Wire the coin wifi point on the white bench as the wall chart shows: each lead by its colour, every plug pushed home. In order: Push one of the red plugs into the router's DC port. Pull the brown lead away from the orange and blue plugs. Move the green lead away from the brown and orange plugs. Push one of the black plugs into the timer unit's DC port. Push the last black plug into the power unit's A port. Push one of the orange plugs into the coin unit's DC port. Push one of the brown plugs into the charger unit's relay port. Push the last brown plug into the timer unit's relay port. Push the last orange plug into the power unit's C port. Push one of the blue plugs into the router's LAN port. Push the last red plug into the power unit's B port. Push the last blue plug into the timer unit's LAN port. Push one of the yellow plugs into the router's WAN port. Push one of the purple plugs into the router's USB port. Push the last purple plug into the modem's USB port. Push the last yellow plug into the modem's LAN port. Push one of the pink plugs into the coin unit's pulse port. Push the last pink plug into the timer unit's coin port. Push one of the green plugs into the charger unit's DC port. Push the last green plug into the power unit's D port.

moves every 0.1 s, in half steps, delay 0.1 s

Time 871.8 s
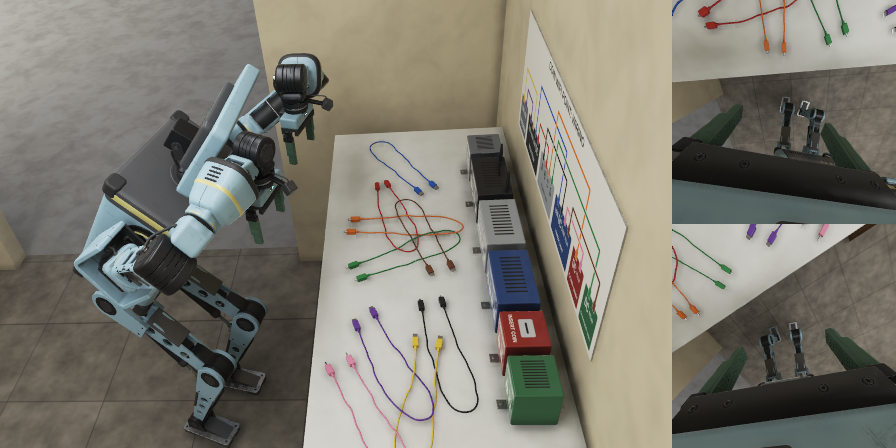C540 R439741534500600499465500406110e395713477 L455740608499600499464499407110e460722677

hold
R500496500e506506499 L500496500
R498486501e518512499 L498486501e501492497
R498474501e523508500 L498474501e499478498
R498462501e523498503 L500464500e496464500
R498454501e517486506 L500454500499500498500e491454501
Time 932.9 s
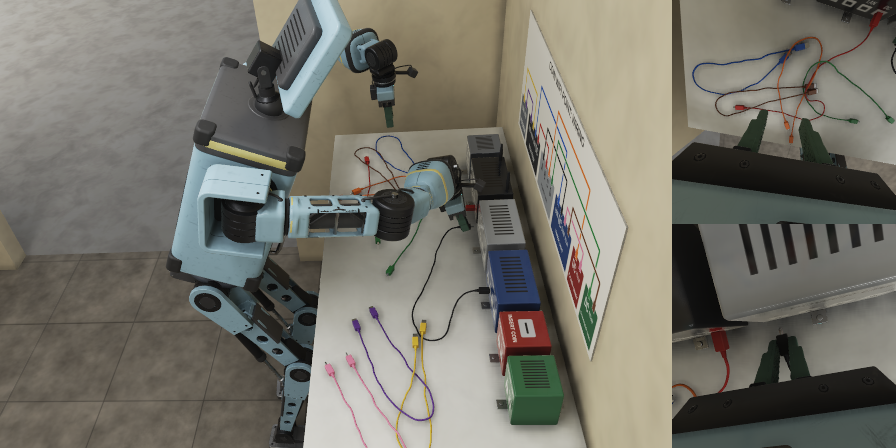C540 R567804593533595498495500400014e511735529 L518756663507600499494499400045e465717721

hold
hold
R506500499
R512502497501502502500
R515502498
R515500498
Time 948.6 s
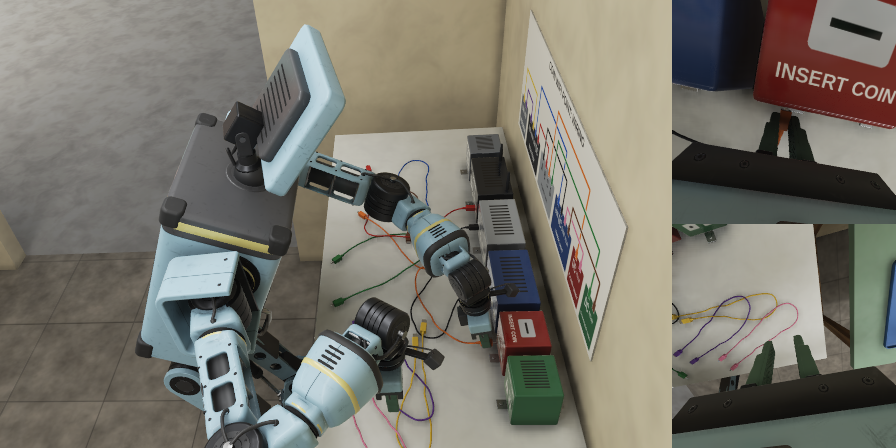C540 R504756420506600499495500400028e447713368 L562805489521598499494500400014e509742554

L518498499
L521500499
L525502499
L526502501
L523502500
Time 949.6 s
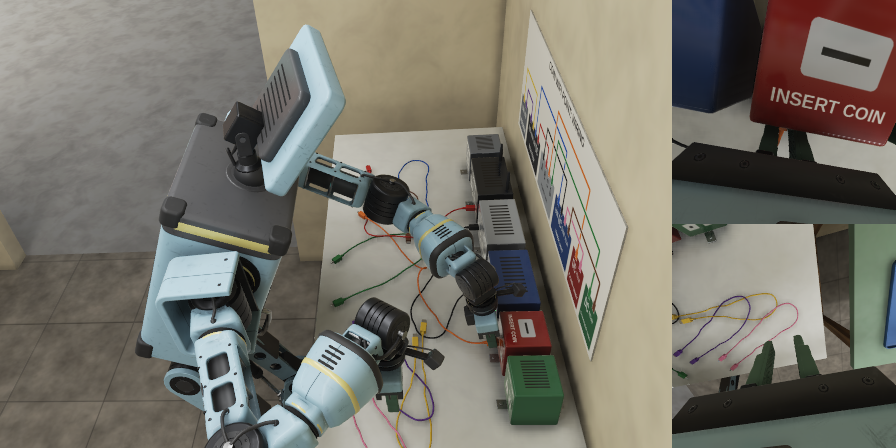C540 R504756420506600500495500400028e447713368 L565805488521598499494500400014e509741552

hold
hold
hold
R505504513500504500493 L500500500500500500514
R511512531499510498500 L498498501
R520522558499520498500 L494488501
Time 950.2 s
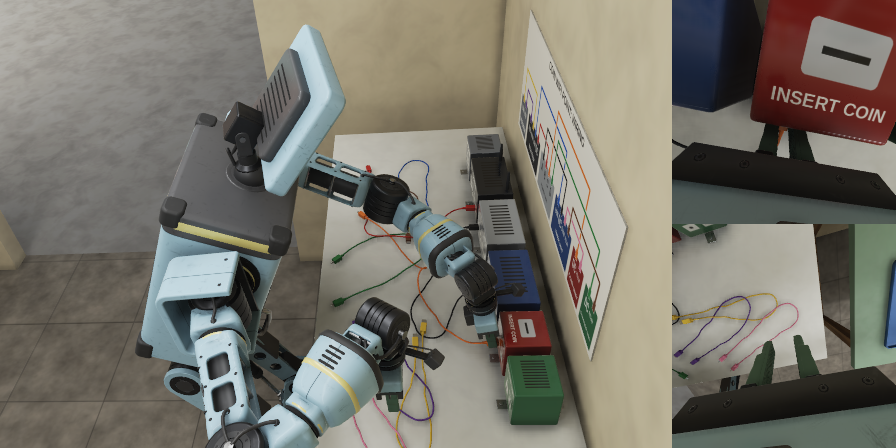C540 R505757422507600499492500400021e450713368 L564805488521598499494500400027e509742552

R529530580500530496500 L489474502
R536536600500536496500 L479456508e515480533
R538540610498538497500 L468444521501500502500e519474552
R539542616497540495500 L460444550
R539542616499542494500e610512588 L454450576500500504500
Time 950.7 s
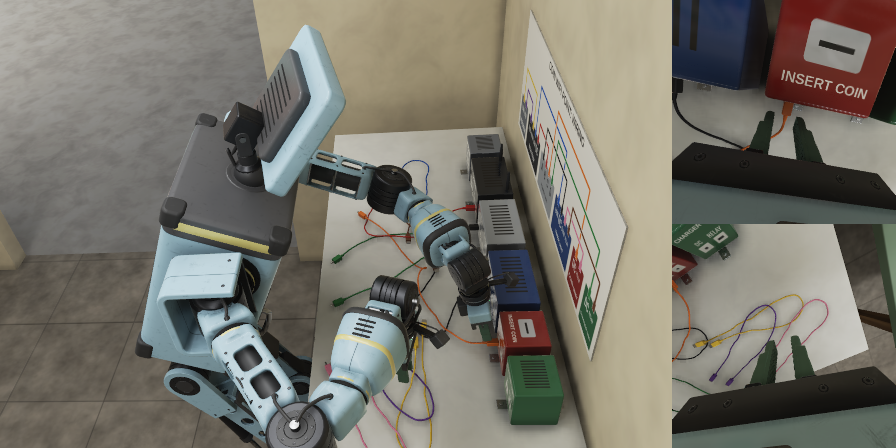C540 R514766447508600496463499407021e478716383 L559795492521598499494500400028e513737564

R541542615499542494500e600514598 L452456596499500505500
R541540615499540494500e591518606 L451458606499500505500
R538542615497540495500e580524611 L452460610501498506500
R539544612498540497500e567528616 L452464610501498506500
R540540614497540495500e555526621 L453460609501500506500
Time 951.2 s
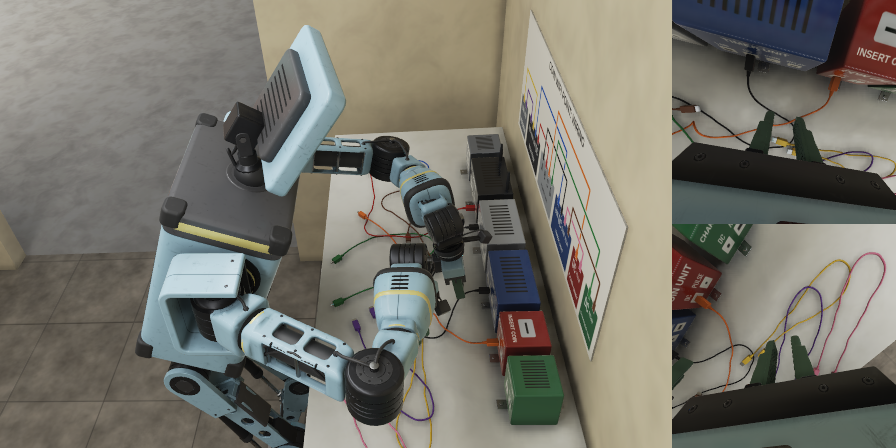C540 R525779481509599490428499430021e502722412 L545782521518598499494500400028e511735595

R540542614497542495500e544526625 L453462612501500506500
R537542613498542497500e532528628 L451464613501500506500
R539540612498540497500e518526629 L452462610501500506500
R536538604498538497500e509524625 L452462610501500506500
R539536586495538496500 L443460604500504507500
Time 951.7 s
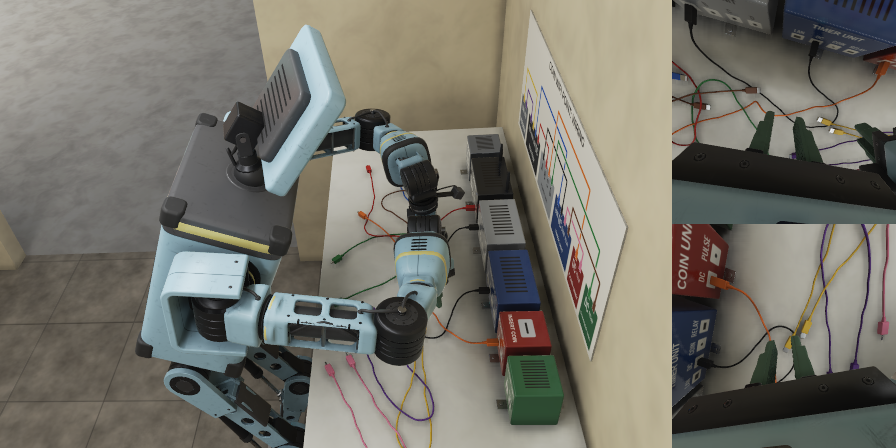C540 R534789513510599486410503457021e509728446 L534772552512599500497500400028e499730623

R535532556493536504500 L439456604499506503500
R514516543496522505500 L452458610501502502500
R509508523499512503500 L452460610502502503500
R506504510501506502500 L452462608500502504500
L457464600500500504500
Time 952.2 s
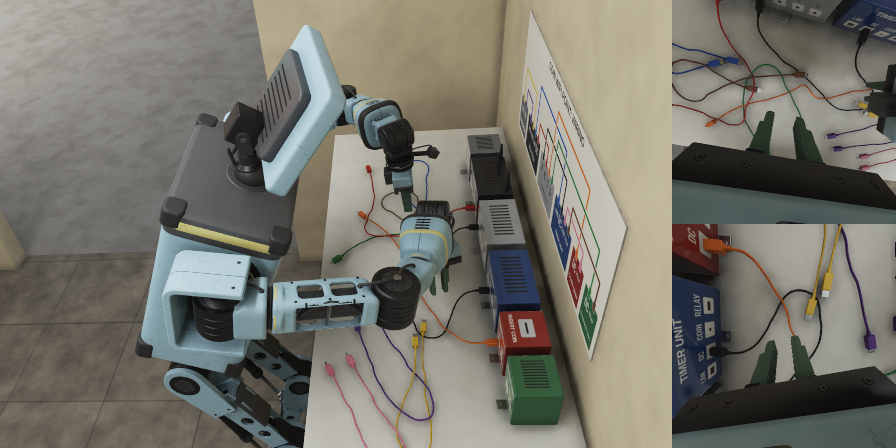C540 R539794523505598482403500475021e508731462 L519761580509600499494500400028e475723646

L462470588
L472478563502500503500
L484488540
L496494516
L500498504
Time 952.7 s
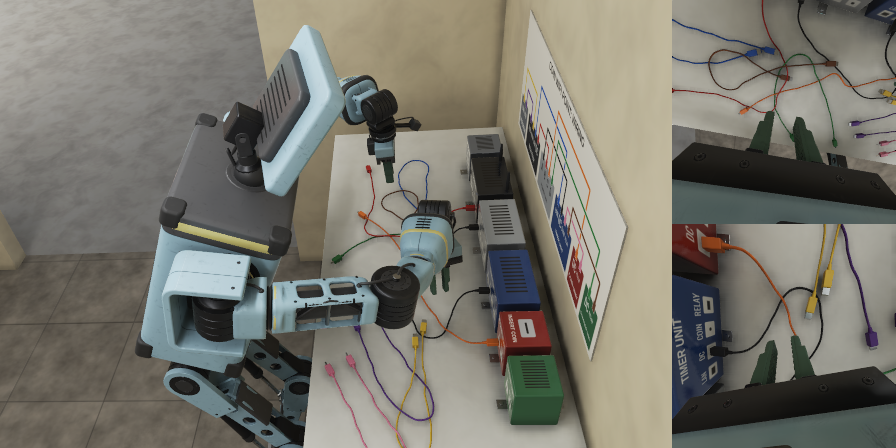C540 R539794523505598482403500475021e508732462 L513756595507600500494500400028e461719653

hold
hold
hold
B500504500
B500509500
B500516500
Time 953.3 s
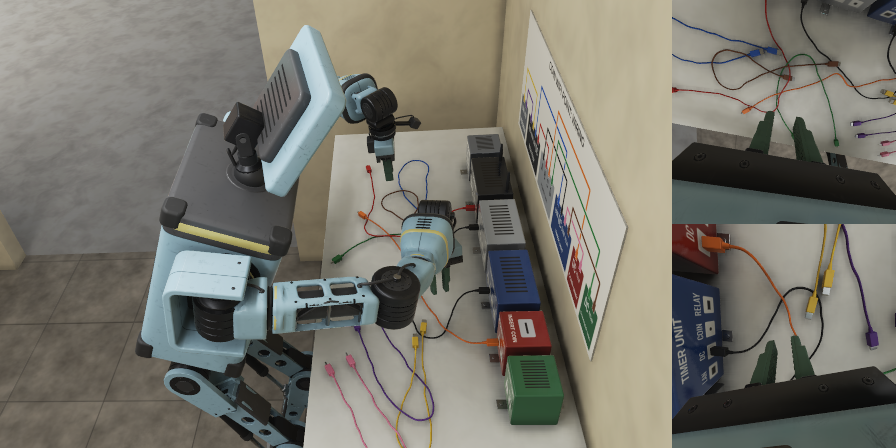C540 R539794524505598482403500475021e508732464 L513756596507600500494500400028e461719655

B500522500
B500527500
B500530500
B500533500
B501534500
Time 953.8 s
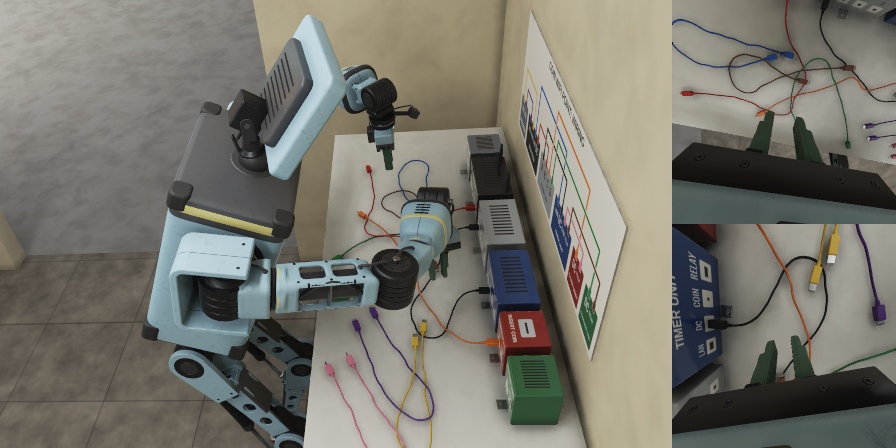C540 R540794539505598482403500475021e508732478 L514756611507600500494500400028e462719669

B501535500
B500534500
B500532500
B500528500
B500524500
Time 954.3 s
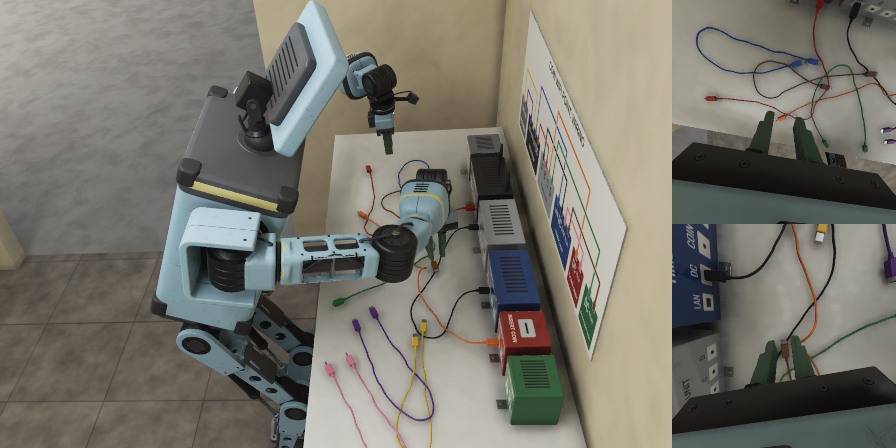C540 R541794557505598482403500475021e509732496 L515756629507600500494500400028e463719687

B500519500
R499500498 B500513500
B500507500
hold
hold
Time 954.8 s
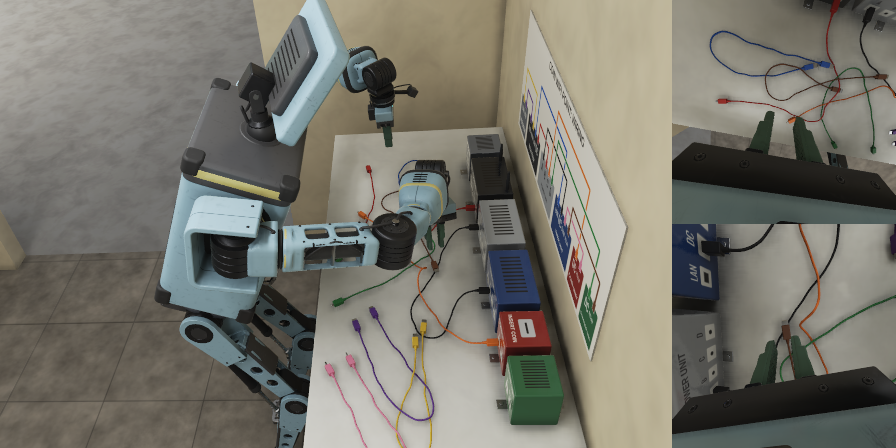C540 R541794563505598482403500475021e510732502 L515756635507600500494500400028e463719693

hold
hold
hold
R500512500500502500500
R497524499500506500500
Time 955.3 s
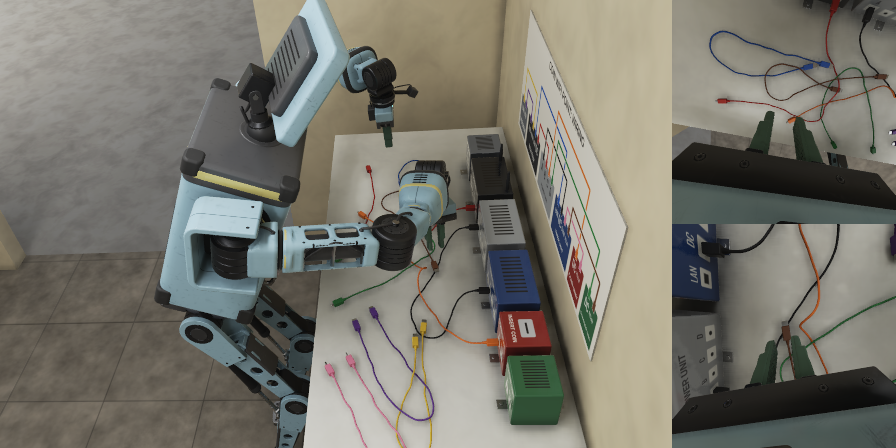C540 R541796562504598482403500476021e510732502 L515756635507600500494500400028e463719693

R496544500500508500500
R497556502500510500500
R498556501500508500500
R498546501500504500500
R499534498
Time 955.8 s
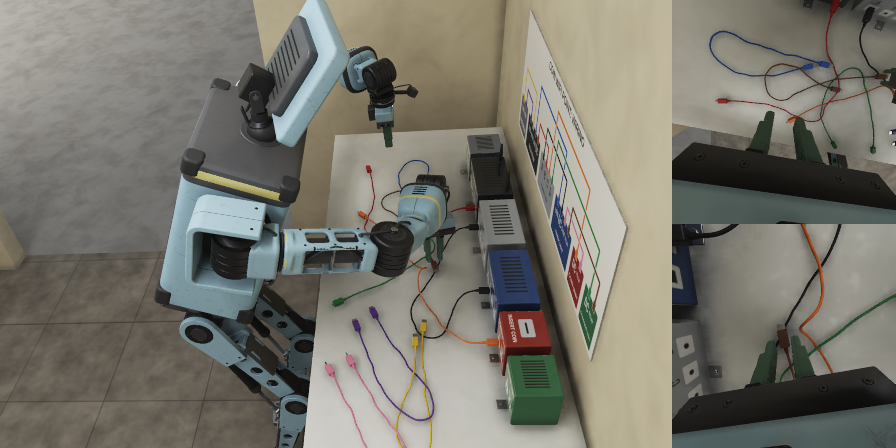C540 R541808563503598481402500482021e507740505 L515756635507600500494500400028e463719693

R500522500
R500512500
R500506500
hold
hold
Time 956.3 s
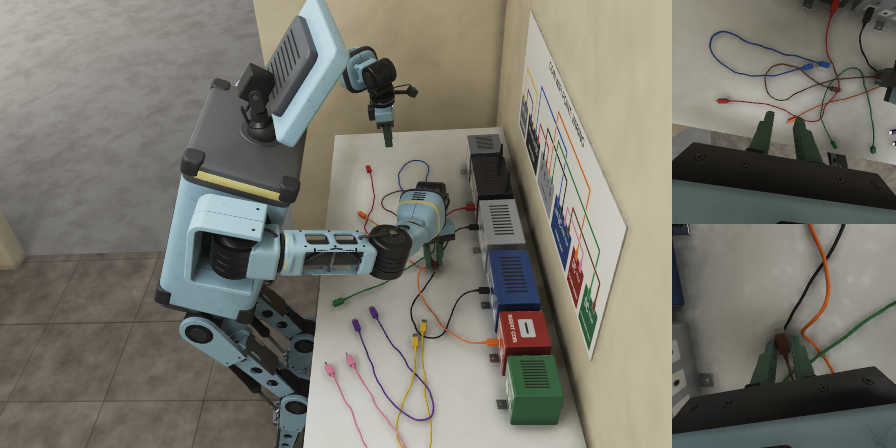C540 R541811563503598481402500482021e507741505 L515756635507600500494500400028e463719693

R500500500500500500479
hold
hold
hold
hold
hold
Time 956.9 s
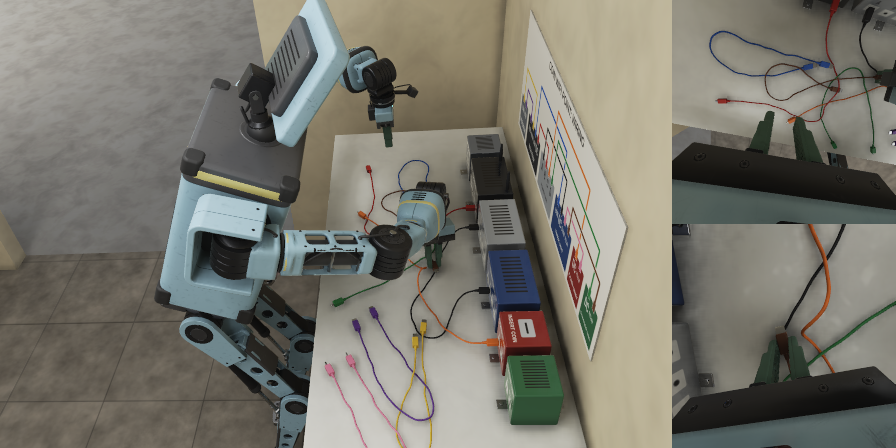C540 R541811563503598481402500482014e507741505 L515756635507600500494500400028e463719693

R500486500500498500500
R500470500500494500500e508478493
R502448499500490500500e512464488
R504430495500486500500
R507414489500480500500
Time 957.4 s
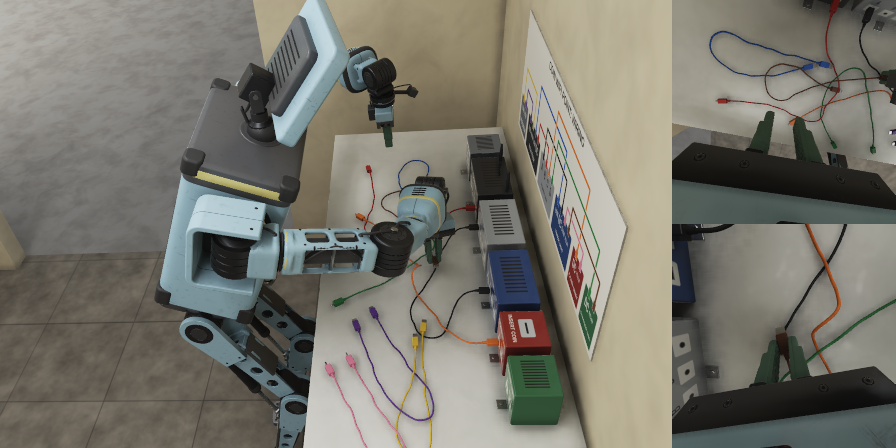C540 R541801562505598482403500475014e509735502 L515756635507600500494500400028e463719693

R508406479498476501500
R512396465498472501500
R512392453501470502500e512434442
R512396437501470502500
R509404425498470501500
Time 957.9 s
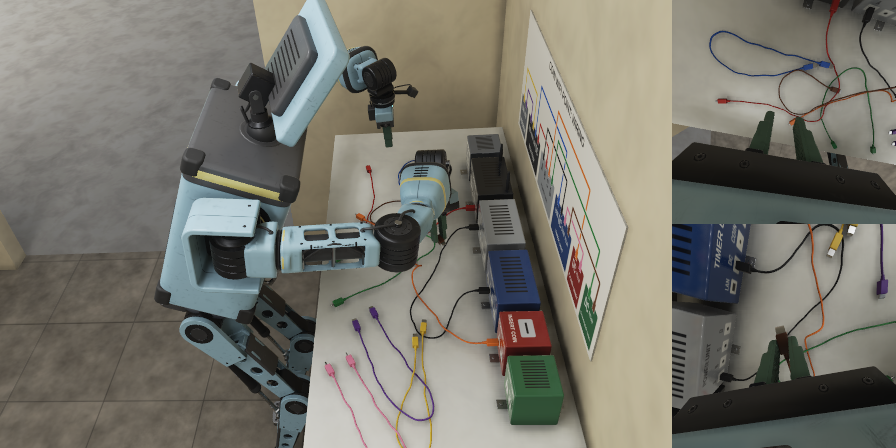C540 R543776554509598484411501453014e512720488 L515756635507600500494500400028e463719693

R508416412498472501500
R503428400499472503500
R500444391499474503500e478468397
R499456384498478501500e467462389
R497466381500480500500e457458393
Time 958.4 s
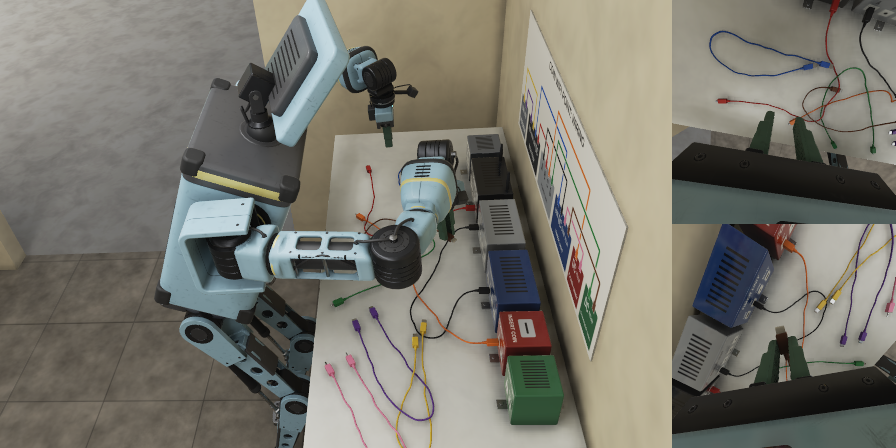C540 R544756528513598486427500432014e508709462 L515756635507600500494500400028e463719693

R494474380501482502500e449474395
R493476379499482503500
R495482378499482503500
R496488377500480500500
R496500377500478500500
